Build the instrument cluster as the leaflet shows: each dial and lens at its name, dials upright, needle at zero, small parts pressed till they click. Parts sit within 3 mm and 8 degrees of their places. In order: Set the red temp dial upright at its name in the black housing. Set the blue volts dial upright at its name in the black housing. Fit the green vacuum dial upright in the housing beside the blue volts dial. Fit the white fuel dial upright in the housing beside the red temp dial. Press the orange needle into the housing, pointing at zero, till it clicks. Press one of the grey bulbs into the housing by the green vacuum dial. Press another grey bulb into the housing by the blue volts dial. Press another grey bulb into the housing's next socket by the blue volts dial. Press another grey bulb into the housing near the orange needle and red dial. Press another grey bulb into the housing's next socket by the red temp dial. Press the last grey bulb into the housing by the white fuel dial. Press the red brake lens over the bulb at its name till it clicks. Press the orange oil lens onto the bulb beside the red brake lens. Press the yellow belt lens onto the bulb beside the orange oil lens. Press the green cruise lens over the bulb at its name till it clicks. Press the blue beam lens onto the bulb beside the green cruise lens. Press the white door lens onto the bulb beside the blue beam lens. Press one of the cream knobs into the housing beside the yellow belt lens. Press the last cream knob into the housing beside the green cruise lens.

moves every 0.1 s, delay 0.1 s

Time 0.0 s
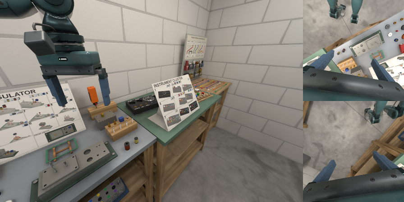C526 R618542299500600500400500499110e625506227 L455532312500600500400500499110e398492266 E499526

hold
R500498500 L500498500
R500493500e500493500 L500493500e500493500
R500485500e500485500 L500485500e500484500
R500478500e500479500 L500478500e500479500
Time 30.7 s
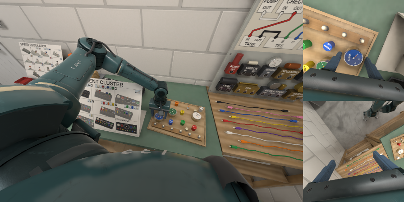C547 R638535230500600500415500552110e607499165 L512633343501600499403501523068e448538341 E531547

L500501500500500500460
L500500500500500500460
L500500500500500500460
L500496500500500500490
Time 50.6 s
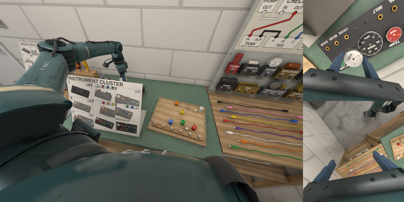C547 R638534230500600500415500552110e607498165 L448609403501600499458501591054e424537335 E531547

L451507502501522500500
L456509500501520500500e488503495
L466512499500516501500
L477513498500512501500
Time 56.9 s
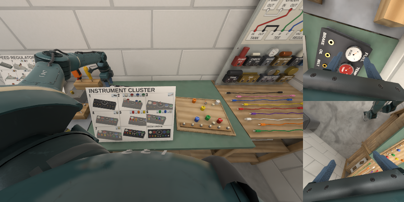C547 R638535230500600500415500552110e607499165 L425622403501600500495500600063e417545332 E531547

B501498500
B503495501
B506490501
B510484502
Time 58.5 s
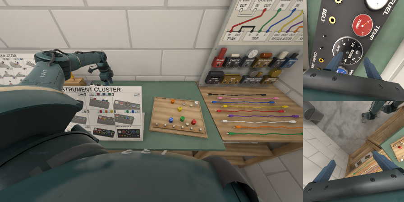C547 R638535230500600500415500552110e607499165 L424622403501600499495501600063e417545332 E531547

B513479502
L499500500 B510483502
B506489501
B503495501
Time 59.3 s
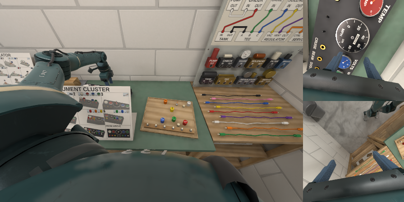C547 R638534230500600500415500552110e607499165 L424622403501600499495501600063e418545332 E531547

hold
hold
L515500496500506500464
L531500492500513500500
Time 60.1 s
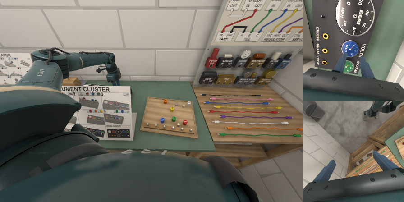C547 R638535230500600500415500552110e607499165 L441622398501600499520500598033e417543332 E531547

L552501487500522499500e515497508
L552500486500522499500e517497508
L552500486500523500500
L551501486500523500500
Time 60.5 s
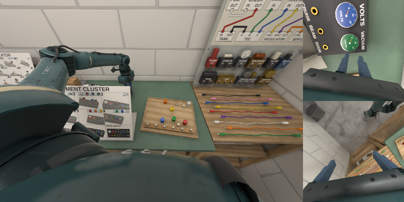C547 R638535230500600500415500552110e607499165 L463622393501600500551500586027e423542335 E531547

L552502486499522500500
L552501486499522500500
L552501487500522500500e531502508
L552501487500523499500e533500507
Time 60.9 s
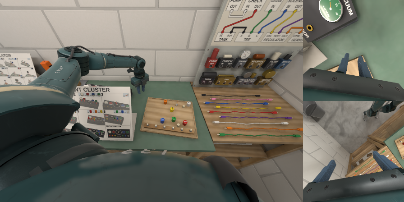C547 R638535230500600500415500552110e607499165 L485623387500600499576501565027e434544338 E531547

L551501487500522499500e535502506
L552501487500522500500e539504504
L552503486500522500500e539505501
L552503486500522500500e540505498
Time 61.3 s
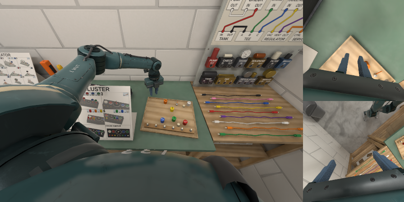C547 R638534230500600500415500552110e607498165 L507623381500600499593500536027e449544341 E531547

L552504486500523500500e544507496
L552505487500523500500e545508492
L548506488501521499500e543509491
L544508488501519499500e540510488
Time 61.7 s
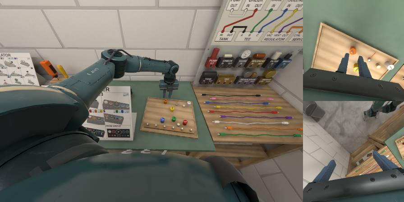C547 R638535230500600500415500552110e607499165 L529624376499600499600501503027e468547340 E531547

L534510491500515500500e535511486
L524511494500512500500e528510488
L512508497
hold
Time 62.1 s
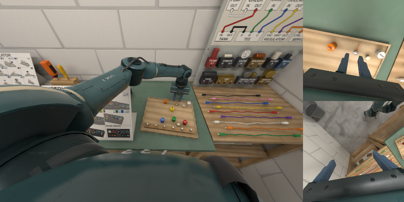C547 R638535230500600500415500552110e607499165 L544628372499600499598500479027e484551334 E531547

L500500500500501500500
hold
L500500500500500500500
L500502500
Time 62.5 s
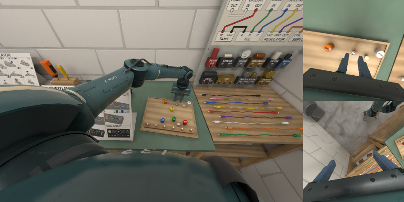C547 R638534230500600500415500552110e607498165 L546629371499600499597500477027e485552334 E531547

L500510501
L500519500
L500521500
L500516500
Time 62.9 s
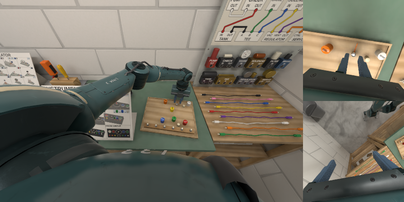C547 R638534230500600500415500552110e607498165 L546633371500600499597500478027e486555332 E531547

L500509500
L500504500500500500473
hold
hold
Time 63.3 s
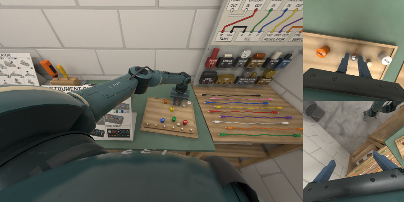C547 R638534230500600500415500552110e607498165 L546638371500600499597500478025e488558331 E531547

hold
L500496501
L500481501
L499466501500499500500
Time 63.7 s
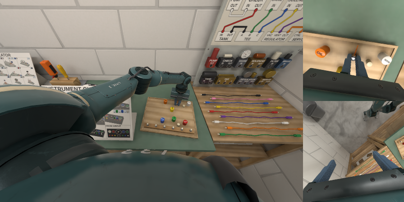C547 R638534230500600500415500552110e607498165 L546637371500600499597500477013e488558331 E531547

L491462502500492500500
L481467503500484500500e471476516
L467474507500477500500e461477516
L455480510500473500500e452480514
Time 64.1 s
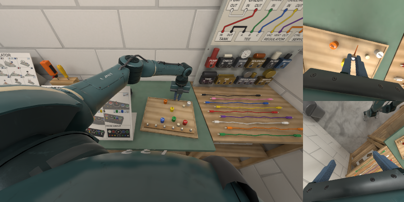C547 R638534230500600500415500552110e607498165 L542623372500600500599500489013e479548337 E531547

L448485511499472500500e448484510
L445488511499472500500
L446492510499472500500
L446494511500471500500
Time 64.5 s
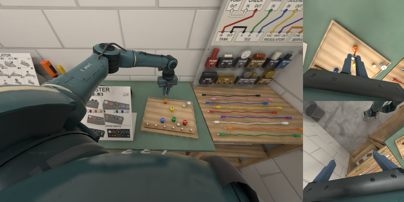C547 R638535230500600500415500552110e607499165 L521616377500600500596500529013e458542341 E531547

L445495512500471500500
L446496511500472500500e458492494
L446497511499473500500
L446497511499472500500
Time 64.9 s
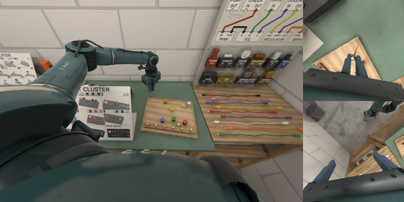C547 R638534230500600500415500552110e607499165 L498614381501600500575499566013e438539340 E531547

L445498511500472500500
L445499511500472501500
L445500511500472501500e472498488
L445501512500472500500e474499487
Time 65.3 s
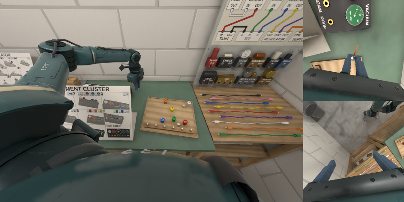C547 R638534230500600500415500552110e607498165 L475613386501600500543500590013e423538335 E531547

L445501512500473500500e476499487
L446502511500473500500
L445502511500472501500
L445503511500472501500
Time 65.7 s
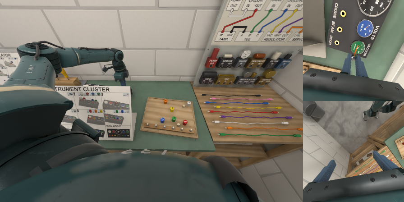C547 R638535230500600500415500552110e607499165 L451614391502600500503500600013e412538329 E531547

L446505511500472500500
L447507511500472500500
L449508511500474500500
L454510509500477500500
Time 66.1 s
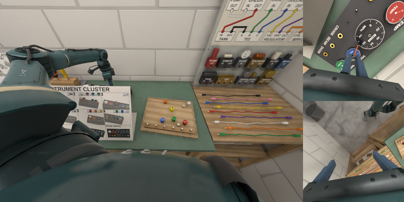C547 R638535230500600500415500552110e607499165 L428616395502600500461501592013e408540326 E531547

L465514507500480501500
L477515505500485501500e508505504
L489510503500492500500
hold
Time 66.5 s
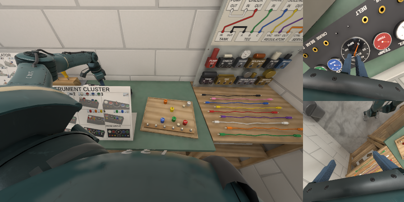C547 R638535230500600500415500552110e607499165 L413621398502600500436501577013e410543327 E531547

hold
hold
L500502499
L500505499
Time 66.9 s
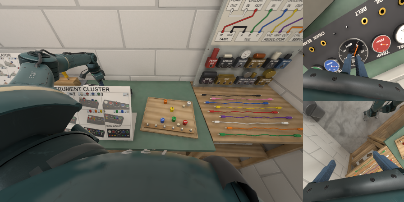C547 R638535230500600500415500552110e607499165 L412622399502600500434501575013e410543327 E531547

L500507499
L501508500
L500506500
hold
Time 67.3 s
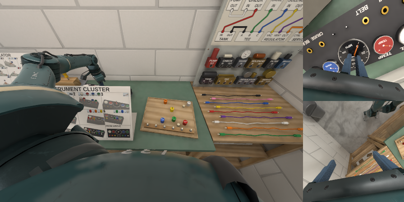C547 R638535230500600500415500552110e607499165 L412625398502600500434501575013e411544328 E531547

L500500500
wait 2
L500503500
L500506500
L500508500
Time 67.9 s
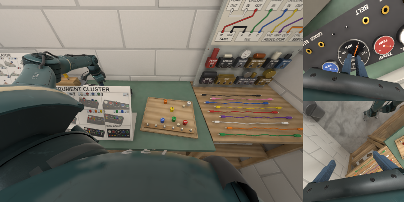C547 R638535230500600500415500552110e607499165 L412626398502600500434501575013e411545328 E531547

L500510500
L500513500
L500516499
L500517499
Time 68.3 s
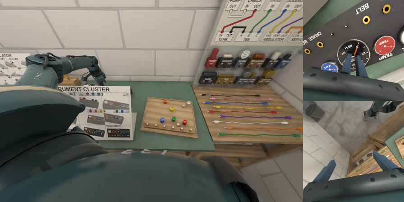C547 R638535230500600500415499552110e606499166 L412626399502600501434501575013e412546329 E531547

hold
L500512499
L500506499
L500502499
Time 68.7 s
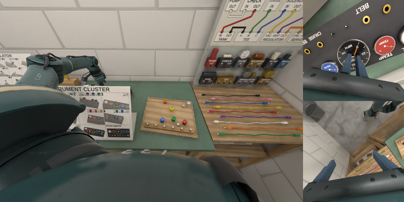C547 R638535230500600501415499552110e606499166 L411626400502600501434501575013e411546329 E531547

L500498499
hold
hold
hold
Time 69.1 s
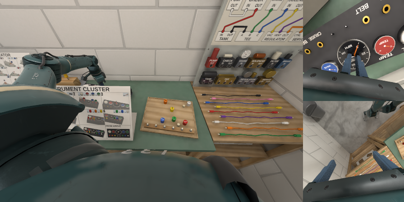C547 R638534230500600500415500552110e607499165 L412626398502600500434501575013e411545328 E531547

L500497499500500500510
L500497499500500500508
hold
hold
L500495501
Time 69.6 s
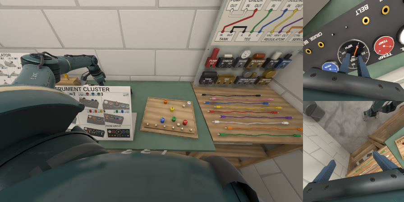C547 R638535230500600500415500552110e607499165 L412625398502600501434501575021e410545328 E531547

L500483500
L509477498500504500500
L523481495500510500500
L537489491500517500503e494489497
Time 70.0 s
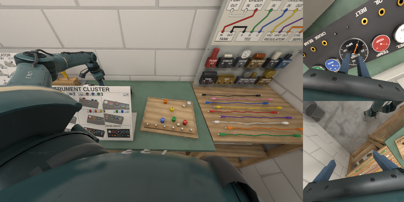C547 R638535230500600500415500552110e607499165 L413620398502600500436501577021e408542326 E531547

L547493487500521500500
L553496484500523500500
L554497482500524500500
L554498481499524500500
